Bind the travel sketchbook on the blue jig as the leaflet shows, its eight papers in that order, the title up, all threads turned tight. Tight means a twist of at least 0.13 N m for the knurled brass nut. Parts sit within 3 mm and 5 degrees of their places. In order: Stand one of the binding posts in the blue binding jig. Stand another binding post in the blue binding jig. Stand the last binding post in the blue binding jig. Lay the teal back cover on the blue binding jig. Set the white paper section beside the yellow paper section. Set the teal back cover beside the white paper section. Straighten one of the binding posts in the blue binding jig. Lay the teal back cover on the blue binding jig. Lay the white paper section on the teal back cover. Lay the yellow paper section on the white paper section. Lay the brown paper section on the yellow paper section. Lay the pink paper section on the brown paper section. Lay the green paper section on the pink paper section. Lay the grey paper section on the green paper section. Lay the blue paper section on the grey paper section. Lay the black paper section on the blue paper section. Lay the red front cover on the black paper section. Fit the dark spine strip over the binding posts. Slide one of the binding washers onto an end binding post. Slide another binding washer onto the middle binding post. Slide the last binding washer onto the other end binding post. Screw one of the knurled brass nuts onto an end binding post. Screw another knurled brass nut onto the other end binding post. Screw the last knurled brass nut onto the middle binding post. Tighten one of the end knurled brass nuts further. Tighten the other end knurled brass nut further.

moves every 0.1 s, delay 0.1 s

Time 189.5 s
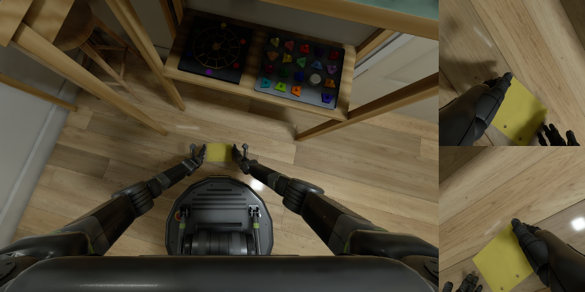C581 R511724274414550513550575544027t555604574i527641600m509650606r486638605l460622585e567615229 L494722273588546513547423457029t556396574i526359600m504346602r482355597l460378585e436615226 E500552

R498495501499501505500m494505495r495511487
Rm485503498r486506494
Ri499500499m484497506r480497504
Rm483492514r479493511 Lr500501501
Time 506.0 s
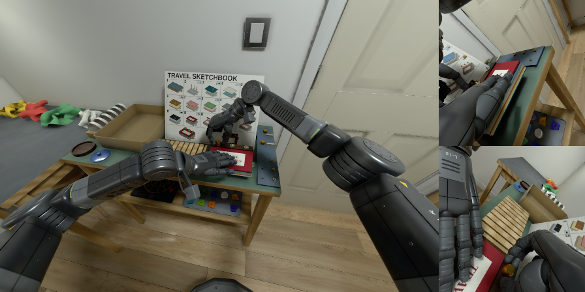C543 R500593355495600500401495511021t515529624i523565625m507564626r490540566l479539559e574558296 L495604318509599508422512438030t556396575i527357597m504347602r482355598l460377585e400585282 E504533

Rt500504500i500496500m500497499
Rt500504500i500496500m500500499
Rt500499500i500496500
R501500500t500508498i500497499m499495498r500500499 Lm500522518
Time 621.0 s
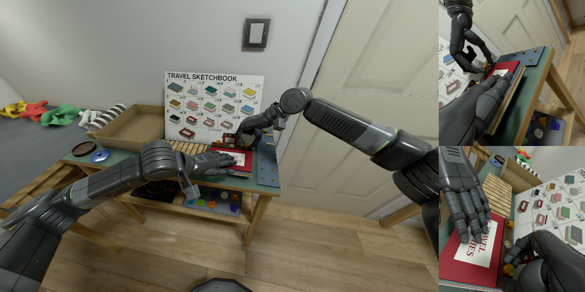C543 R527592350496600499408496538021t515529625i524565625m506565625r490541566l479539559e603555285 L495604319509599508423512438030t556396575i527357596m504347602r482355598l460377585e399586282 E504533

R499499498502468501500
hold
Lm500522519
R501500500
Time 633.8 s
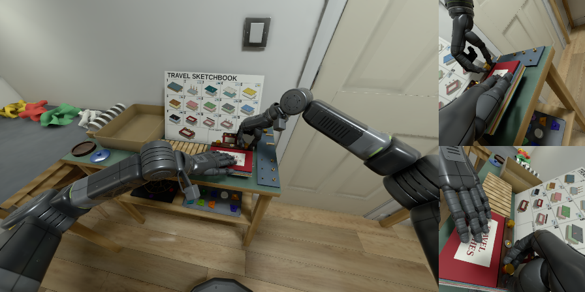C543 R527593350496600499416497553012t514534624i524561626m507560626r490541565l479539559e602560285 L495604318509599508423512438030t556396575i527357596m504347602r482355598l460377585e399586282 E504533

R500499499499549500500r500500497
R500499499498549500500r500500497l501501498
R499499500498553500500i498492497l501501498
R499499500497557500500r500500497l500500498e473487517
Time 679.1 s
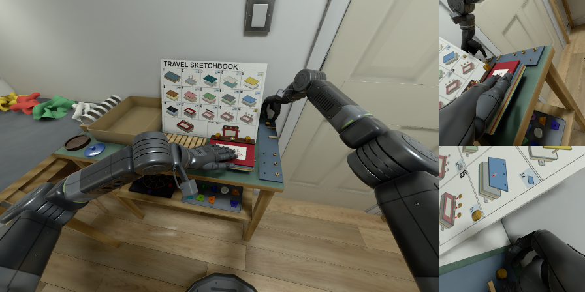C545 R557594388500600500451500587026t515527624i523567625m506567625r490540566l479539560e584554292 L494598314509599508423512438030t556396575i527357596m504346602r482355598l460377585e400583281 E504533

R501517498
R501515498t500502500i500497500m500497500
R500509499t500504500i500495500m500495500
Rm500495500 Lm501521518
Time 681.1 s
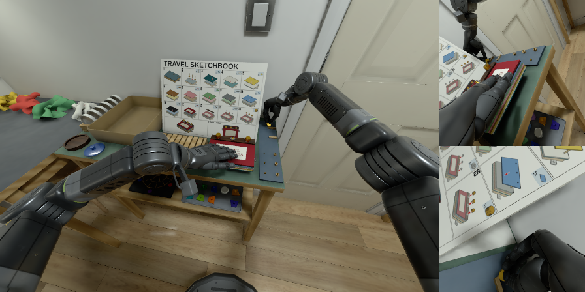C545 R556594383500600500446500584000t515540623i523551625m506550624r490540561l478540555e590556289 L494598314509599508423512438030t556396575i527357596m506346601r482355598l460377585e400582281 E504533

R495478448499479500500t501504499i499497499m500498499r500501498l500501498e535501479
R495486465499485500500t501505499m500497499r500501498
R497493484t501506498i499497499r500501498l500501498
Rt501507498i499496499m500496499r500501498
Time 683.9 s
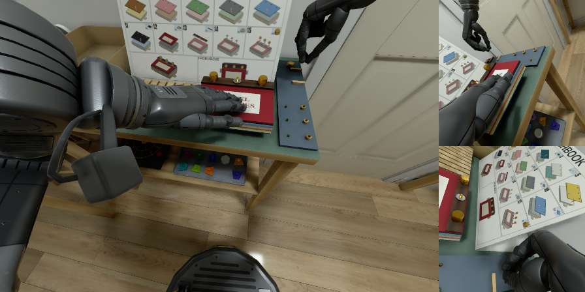C558 R552544340500600500426500567000t515540624i523550625m506549624r490541560l479541554e607534269 L492556290509599508423512437030t556396575i527357596m504347602r482355598l460377585e407558282 E504533

hold
R501502512500495500500r500500501 Lm500523520
R503502525500491500500t500497500i501504500m500505500r500500502l500500502
R504503534500488500500t500490501i502513501m501513501r499500503l500499504 L498509499
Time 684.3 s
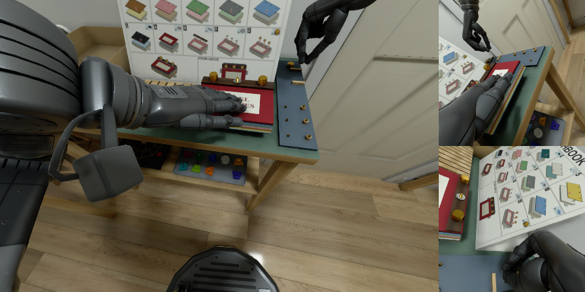C558 R553544341500600500425500566000t515540624i523550625m506549624r490541560l479541554e606534269 L492556290509599508423512437030t556396575i527357596m504347602r482355598l460377585e407558282 E504533

R503503535500487500500t500487501i501514501m500516501r499501503 Lm501523519
R503503531500488500500i500512500m500513501r500500502l500498503
R503503528500490500500i499507499r500500502l500500501
R503505523501492500500l500500501 Lm500523519
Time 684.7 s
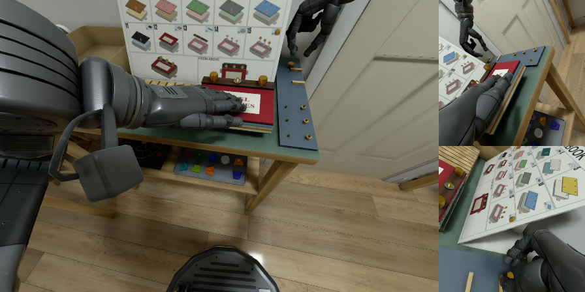C558 R554546354500600500415500553021t515528625i524563626m507565625r490542564l478539558e592531277 L492556290509599508423512437030t556396575i527357596m504347602r482355598l460377585e407558282 E504533

R502511516501494500500r500499501
R502516509r500499501
R502518503500498499500
R501515500
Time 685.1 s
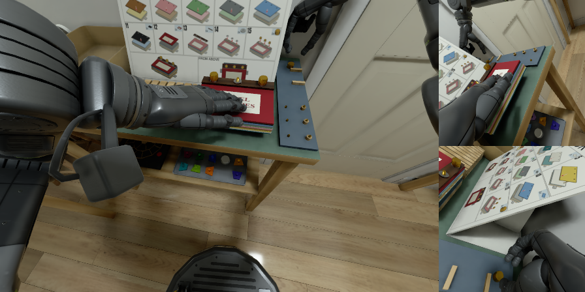C558 R555549361500600500411500545026t515526625i524567625m507567625r490541565l478539559e580527281 L492556290509599508423512437030t556396575i527357596m505347602r482355598l460377585e407558282 E504533

R500509499
hold
hold
hold
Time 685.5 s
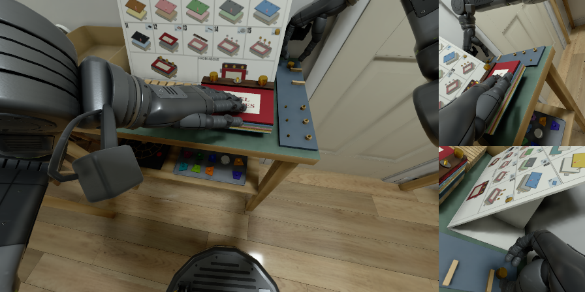C558 R555553362500600500410500544026t515526625i524567625m507567625r490540566l478539559e581529281 L492556290509599508423512437030t556396575i527357596m504347602r482355598l460377585e407558282 E504533

R500505498
R500511498
R501514499500501501500
R501512499
R500508499
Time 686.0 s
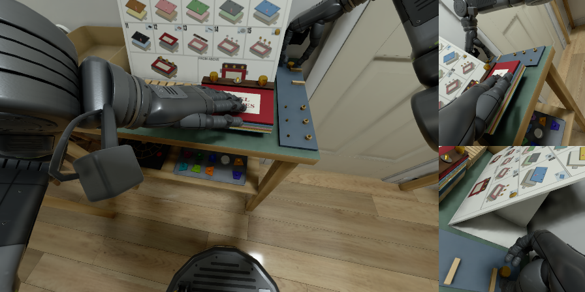C558 R555556361500600500410500545026t515526625i524567625m507567625r490540566l478539559e583532281 L492556290509599508423512437030t556396575i527357596m504347602r482355598l460377585e407558282 E504533

hold
hold
Rt500504500i500499501m500497500
Rt500506500i500497501m500495500
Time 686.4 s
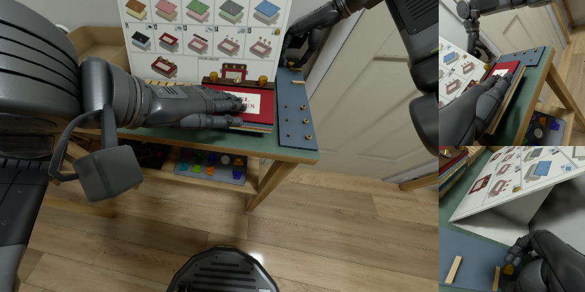C558 R556558361499600500411499545026t515526625i524567625m507567625r490540566l478539559e584534281 L492556290509599508423512437030t556396575i527357596m504347602r482355598l460377585e407558282 E504533

Ri500496500m500495500
Rt500506500i500494500m500494500
Rt500507500i500494500m500494500 Lm500523519
Rt500507499i500494500m500494500
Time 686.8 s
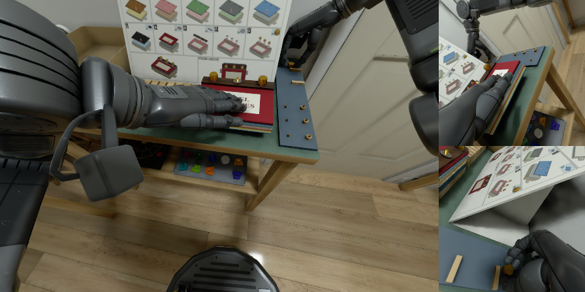C558 R556558361500600500411500545016t515530625i524562626m507561626r490540566l478539559e584534281 L492556290509599508423512437030t556396575i527357596m504347602r482355598l460377585e407558282 E504533

Rt500504499i500493500
Rt500508498i500497499m500498499
Rt501512496i499497498m499497497r500500499l501500499
Rt501517495i498496497m499495497r500500497l501500497
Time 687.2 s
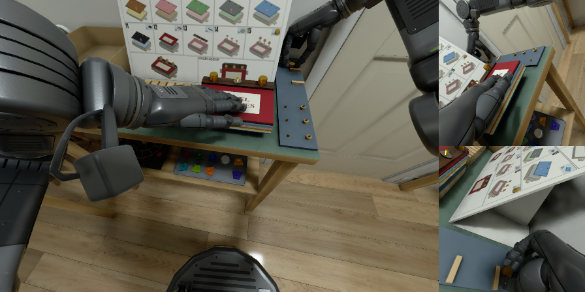C558 R555558362500600500411500545013t515530625i524558626m507558626r490540565l478539559e584534281 L492556290509599508423512437030t556396575i527357596m504347602r482355598l460377585e407558282 E504533

R500500499i498495498
R499495499i499493498r500500497
R499491499t501514496r500500497l501501498
R499484499m500494497l501501498
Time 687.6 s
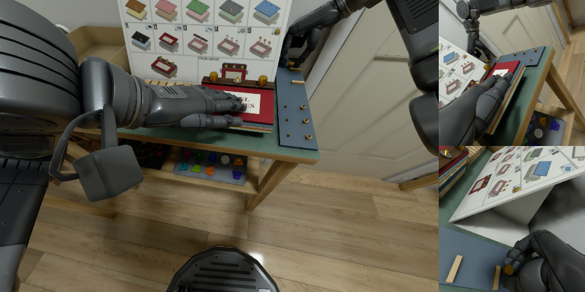C558 R555558361500600500411500545011t515533625i524560626m506558625r490540562l479540556e584534281 L492556290509599508423512437030t556396575i527357596m504347602r482355598l460377585e407558282 E504533

R500481497r500500497l500501498
R500479491 L498508498
R500480485r500501497l500500498
R501481480e523499491
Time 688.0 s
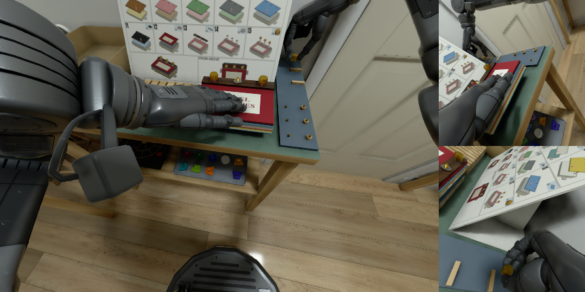C558 R555551360500600500411500545011t515533625i524559626m506558625r490540559l479541554e583530281 L492556290509599508423512437030t556396575i527357596m505347602r482355598l460377585e407558282 E504533

R500484479r500501498l500501498
R500490485 Lm500523518
hold
Rt502513496i498492497r500501499l500500499
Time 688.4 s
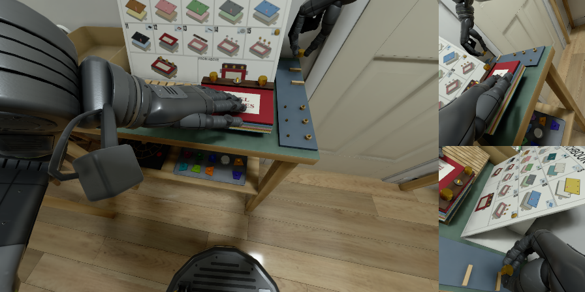C558 R556546354500600500411499545011t515533625i524559626m506558625r490541557l478542552e591530277 L492556290509599508423512437030t556396575i527357596m504347602r482355598l460377585e407558282 E504533

Lm500523519
Lm500524519
R502493494500498500500
R507483485500496500500 Lm500524520
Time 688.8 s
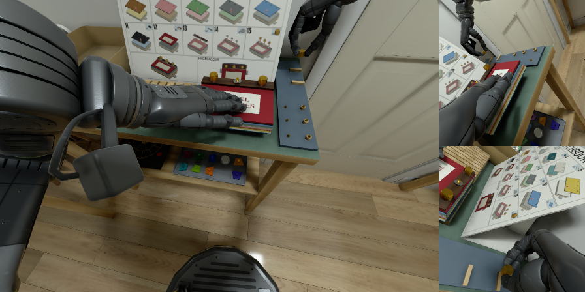C558 R556546354499600500411499545011t515533625i524559625m506558625r490542556l478541551e592530277 L492556290509599508423512437030t556396575i527357596m504347602r482355598l460377585e407558282 E504533

R504477473500493501500
R494478464500490501500
R477484464500487502500
R461490471499487502500 Lm500523520
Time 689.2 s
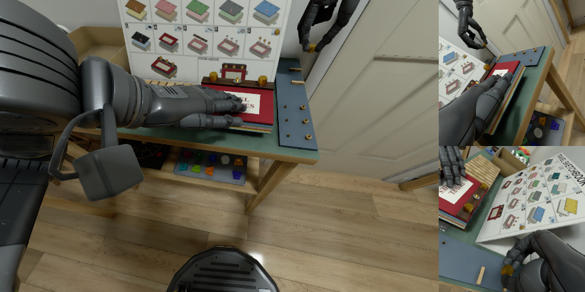C558 R555539344499600500407499536011t515533625i524559625m506558625r490542556l478541551e596530275 L492556290509599508423512437030t556396575i527357596m504347602r482355598l460377585e407558282 E504533

R450495477499488502500
R445497481499488501500e482501509
R446498482500489501500
R446498483500488501500 Lm500523519
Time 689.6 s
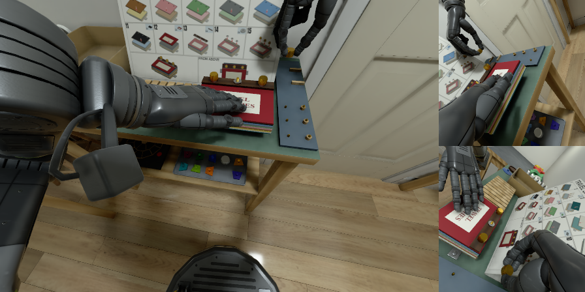C558 R538537335497600499402497520011t515533625i524559625m506558625r490542556l478541551e594531276 L492556290509599508423512437030t556396575i527357596m504346602r482355598l460377585e407558282 E504533

R447498483499489502500
R448498484499489502500
R456502485500491502500
R468507489500493501500
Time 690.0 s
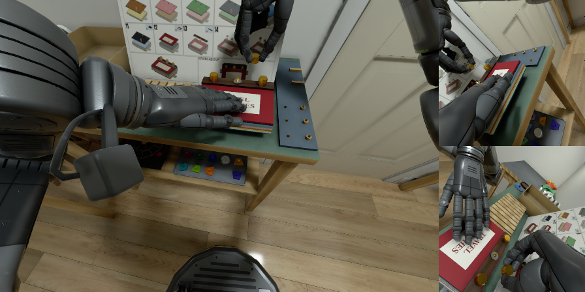C558 R517536329495600498400495506011t515533625i524559625m506558625r490542556l478541551e585531280 L492556290509599508423512437030t556396575i527357596m505347602r482355598l460377585e407558282 E504533

R483509494
R492505497
hold
Lm499523519
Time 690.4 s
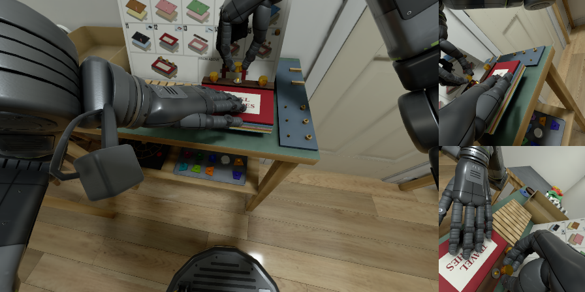C558 R511539326495600498400495501011t515533625i524559625m506558625r490542556l478541551e580533282 L492556290509599508423512437030t556396575i527357596m505347602r482355598l460377585e407558282 E504533

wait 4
R501500500
hold
hold
hold
Re501497499
R500500500 L499510499
Re501496498 Le502499498
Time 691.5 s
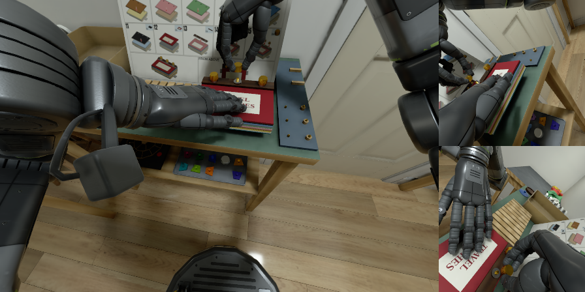C558 R511539327494600498400495501011t515533625i524559625m506558625r490542556l478541551e581533282 L492556290509599508423512437030t556396575i527357596m504347602r482355598l460377585e407558282 E504533

R500501500e500496496 Le500498494
Re500493494 L498510499e498495489
R501501499e499491492 Le497493486
Re499490491 Le496491484
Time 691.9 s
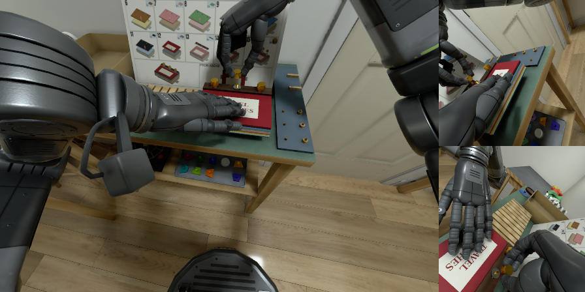C556 R511544329494600498400495501011t515533625i524559625m506558625r490542556l478541551e581535283 L493561292509599508423512437030t556396575i527357596m505347602r482355598l460377585e406561281 E504533

R501502500e498488490 Le495489482
Re497486489 Le495488480
Ri498492497m500495498r499501500e496484489 Le496486479
Re495484488 Le496485479
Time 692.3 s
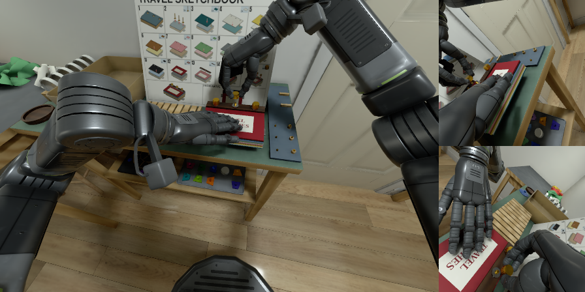C553 R512556336494600498400495501011t515533625i524559625m506558625r490542556l478541551e581543286 L493573299509599508423512438030t556396575i527357596m504347602r482355598l460377585e404569281 E504533

Re495483489 Le497484480
R500500500e494483489 L498511498e498484481
Re494483489 Lm500522518e499484482
R500499499e494484490 Le500483484
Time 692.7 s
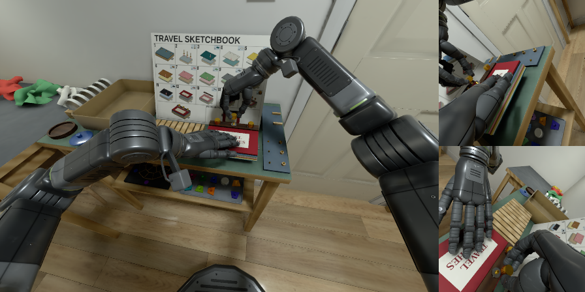C548 R513570345495600498400495502011t515533625i524559625m507558625r489543556l478541551e581550290 L494587308508599508423512438030t556396575i527357596m504347602r482355598l460377585e401577281 E504533

Re494484490 Le501483486
Re494486492 L498510498e502485489
R500499500e494488493 Le503488491
Re495490495 Le503490494
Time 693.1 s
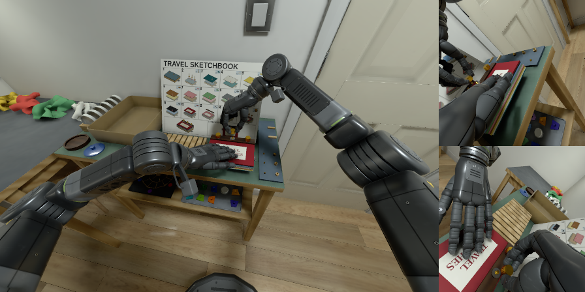C545 R513582352494600498400494502011t515533625i524559625m507558625r489543556l478541551e579556294 L494599315508599508423512438030t556396575i527357596m504347602r482355598l460377585e400583282 E504533

R500498499 L498510498
R501498499e498495498 L498509498e504494500
Lm501521517
L498509498
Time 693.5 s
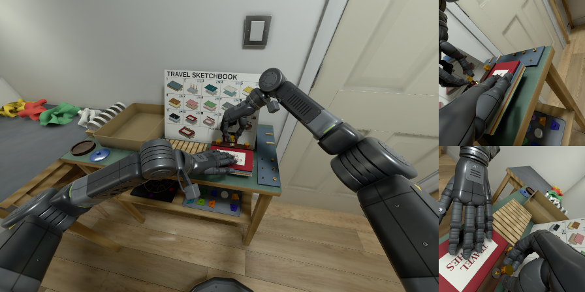C544 R513587355495600497400495502011t515533625i524559625m507558625r489543556l478541551e578558295 L495603318509599508422512438030t556396575i527357596m504347602r482355598l460377585e400585282 E504533

R500499499
L498510498
L498509498
hold
R500500497501499500500
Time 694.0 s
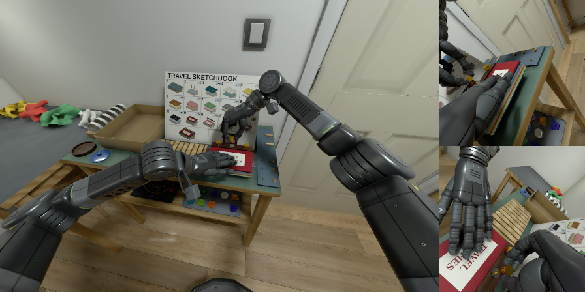C543 R513588355494600498400495502011t515533625i524559625m507558625r489543556l478541551e578559295 L495604319509599508423512438030t556396575i527357596m504347602r482355598l460377585e400586282 E504533

R501503495502499499500
R501505493503500499500 Lm500521518
R501506494
R501504496501500500500
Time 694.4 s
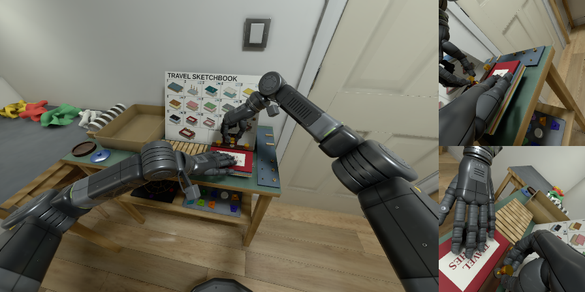C543 R513589354495600500400495501011t515533625i524559625m507558625r489543556l478541551e580560294 L495604318509599508423512438030t556396575i527357596m504347602r482355598l460377585e400586282 E504533

hold
R500500499 Lm500521518
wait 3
R500501499
R500504499
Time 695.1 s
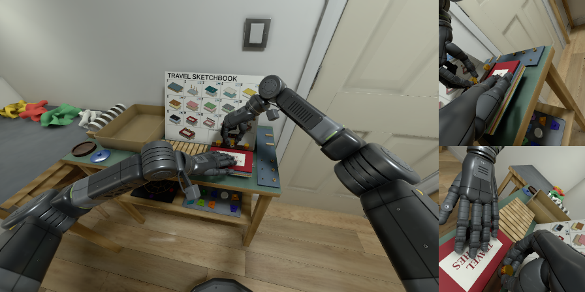C543 R513590353496600501400496501011t515533625i524559625m507558625r489543556l478541551e581561294 L495604318508599508423512438030t556396575i527357596m504347602r482355598l460377585e400586282 E504533

R501505499 Lm501520518
R501505500
hold
R500499499
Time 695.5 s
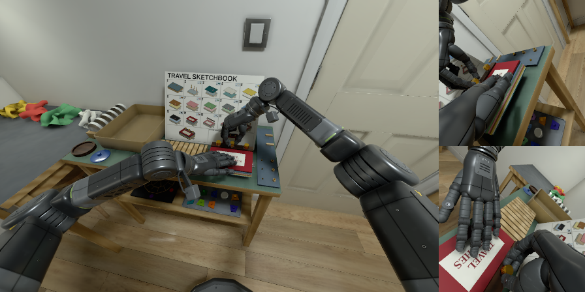C543 R513592353495600501400495501009t515534624i523558625m506558625r489543556l478541551e581562294 L495604318508599508423512438030t556396575i527357596m504346602r482355598l460377585e400586282 E504533

hold
hold
R501499500 Lm500521518
hold
